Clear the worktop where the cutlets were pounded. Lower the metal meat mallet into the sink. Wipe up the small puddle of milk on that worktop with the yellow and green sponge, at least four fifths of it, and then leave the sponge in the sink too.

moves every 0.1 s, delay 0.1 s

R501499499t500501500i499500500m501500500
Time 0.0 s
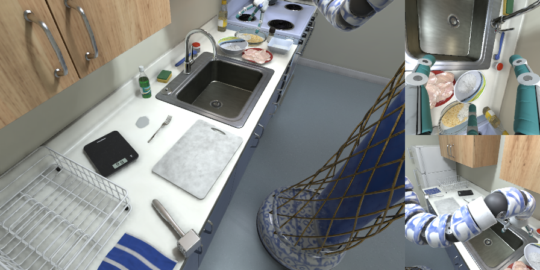C548 R569634599451587501441466573142t500418647i571541647m429541647e651589554

R499498496t500512500i490494500m510494500
R497498490
R493498478t500511500i491495500m509495500
R488499464t500507499i491495499m509495499
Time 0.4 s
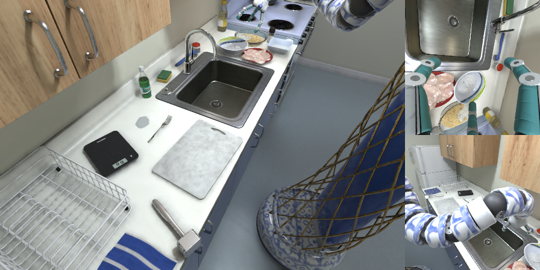C548 R568634597451587501441466573126t500429647i562535647m438535647e651589554

R483499451499500500500t500506500i491495500m509495500
R479499440499499499500t500505500i491495500m509495500
R478500435t500506500i490494500m510494500
R476500432498499499500t500507500i490494500m510494500e494504481
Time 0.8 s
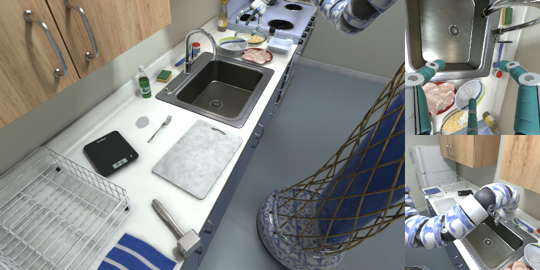C548 R562634581452588501441466573106t500436647i552530647m448530647e652590549

R476499431t500508500i491495500m509495500e491503482
R475499430497499499500t500508500i496498500m504498500e487503483
R476500430t500508500i497498500m503498500e484504483
R477500430t500508500
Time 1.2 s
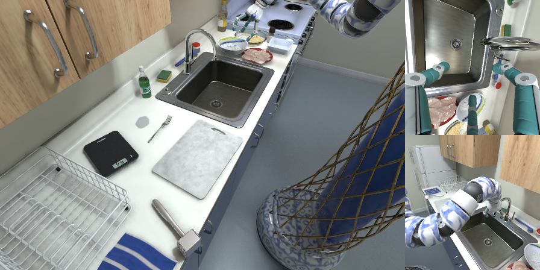C548 R554634559453588500440468573087t500445647i543525647m457525647e649591543

R477500431498500499500t500500499i493496499m507496499
R477499430498500499500t500509499i483490497m518490497
R477499431497500498500t500505499i494497499m506497499e474500484
R477499430t500502501i504503501m495503501e473494485
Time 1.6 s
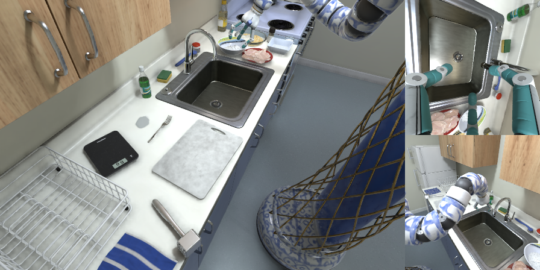C548 R547635536454589499440470574067t500452646i533519645m467519646e643593536

R478499431497499499500e473491486
R478499430498499499500t500498501e469496483
R479499430498499499500e465501480
R480500430498499498500e462505477
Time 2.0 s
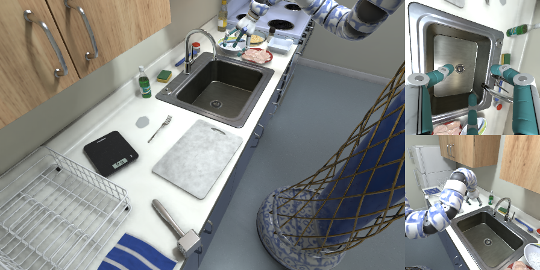C548 R539634513455589496439473574078t500452647i540524647m459524647e633591531

R480500431e462499478
R480500430498499499500e461495478
R481499430498499499500e460493477
R481499429497499499500e458497473
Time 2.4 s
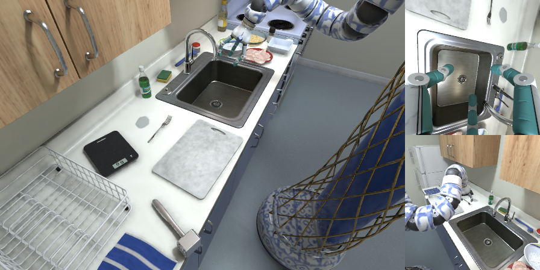C548 R532635490457590494438475574079t500453647i541524647m459524647e620591523

R482499429497500498500e457502468
R482499429e457504464
R483499429498500498500e456506460
R483499429498499499500e457506458
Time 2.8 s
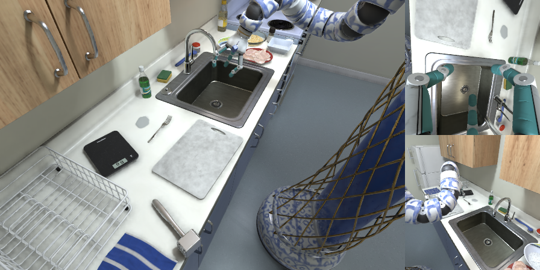C548 R526635467459591492437478575079t500453647i541524647m459524647e606590513

R483499429498499499500e459506455
R483499429498499499500e460505453
R484499429498500499500e461503450
R484499429498500499500e463503448
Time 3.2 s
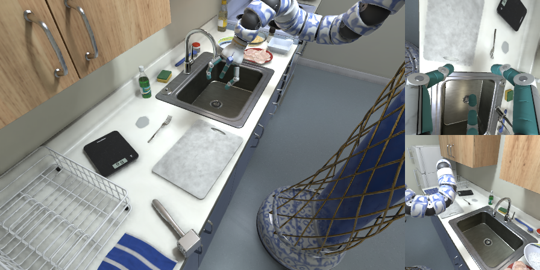C548 R520635444461591490436481575079t500453647i541524647m459524647e592592498

R485499429498500499500e466502446
R485498428498499499500e468501445
R485498428e470500442
R485499428498500499500e472500441
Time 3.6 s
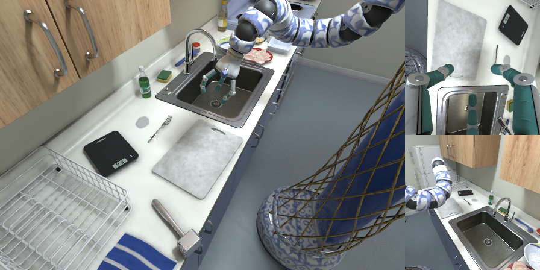C548 R514635421462592487436484575079t500453647i541524647m459524647e580593480

R486499428498500499500e475500439
R487499429e478499438
R487500430499500499500e481498437
R487500429499500499500e483496436
